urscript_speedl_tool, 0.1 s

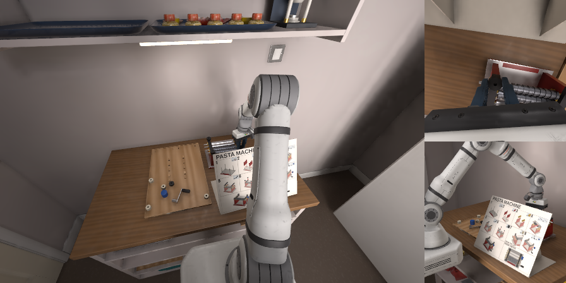R 164 609 636, 0 100 0, -89 0 -46, 25. Base. Camera 1608, 0 67 74, 100 0 0

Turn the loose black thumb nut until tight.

speedl(in_tool([0.000, 0.000, 0.000, 0.00, 0.00, 0.35]), a=5)
rq_move(255)
set_base([0.000, 0.000, 0.00])
